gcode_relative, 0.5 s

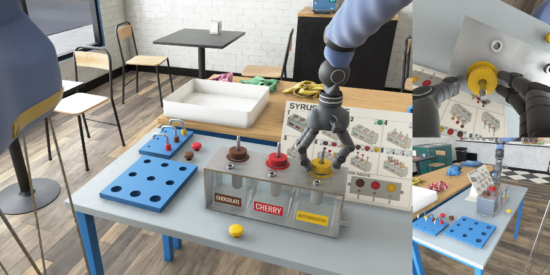R 509 -731 180, 0 0 -100, -18 98 0, 59, tips 0 -41 177, 15 40 178, -15 40 178. Base. Camera -485 -648 727, 87 23 -44, 24 -97 -2

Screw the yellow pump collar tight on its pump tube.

G91 G1 X1.7 Y1.5 Z0.1 A0.3 B0.0 C50.8 S59.2
